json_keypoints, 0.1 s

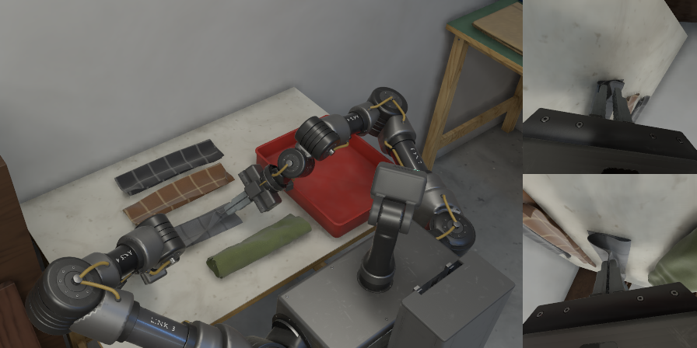R 496 18 48, 37 65 -66, -88 2 -47, 2. L 504 281 35, 64 -5 -77, 77 2 64, 12. Base. Camera -389 659 1212, 56 -46 -69, -61 -79 3
{"right": {"points": [451.7, -60.5, 127.3, 505.6, 17.3, 52.8, 486.3, 17.8, 42.5]}, "left": {"points": [427.4, 287.8, 126.7, 516.6, 281.6, 45.1, 491.8, 281.0, 24.4]}, "base": [0.0, 0.0, 0.000]}

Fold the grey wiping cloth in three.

{"right": {"points": [448.4, -60.0, 129.2, 509.6, 17.7, 58.6, 476.3, 18.4, 40.7]}, "left": {"points": [423.8, 287.3, 128.5, 514.3, 281.1, 48.0, 487.3, 280.4, 25.4]}, "base": [-0.2, 0.0, 0.000]}
